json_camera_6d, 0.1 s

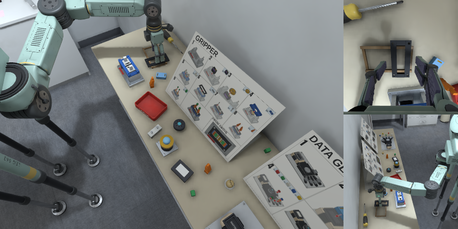R -73 -300 1008, 0 49 87, 38 80 -46, 71. Base. Camera 784, 0 -49 -87
{"arm": {"position": [-0.073, -0.300, 1.008], "rotation": [0.924, -0.333, 0.188, 0.383, 0.803, -0.457], "gripper": 0.071}, "base": [0.000, 0.000, 0.000]}

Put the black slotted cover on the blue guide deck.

{"arm": {"position": [-0.074, -0.294, 1.017], "rotation": [0.924, -0.334, 0.187, 0.383, 0.803, -0.457], "gripper": 0.065}, "base": [0.000, 0.000, 0.000]}
